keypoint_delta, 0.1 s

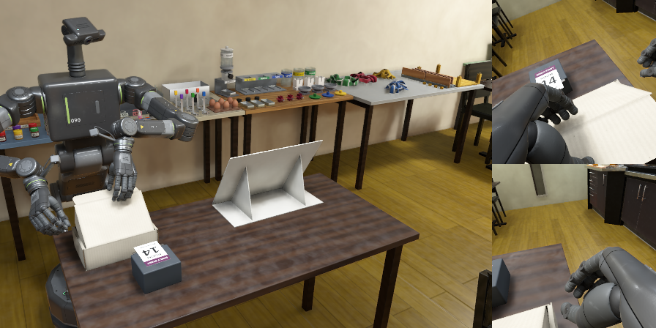R -536 732 1178, 66 74 -12, -4 -12 -99, 13, tips 15 33 125, 21 61 125, 4 61 126, -12 61 122, -28 63 109. L -428 697 1336, -31 94 -14, -51 -4 86, 61, tips 15 -9 124, 21 -85 125, 4 -85 125, -12 -85 122, -27 -88 109. Base. Camera 885, 1 40 92, 100 -3 0

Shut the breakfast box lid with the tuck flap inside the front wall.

R538503477481512528492512519t500500500m500500500r500500500l500500500 L500501500503500495498499503t500497500i500500500m500500500r500500500 B500500500
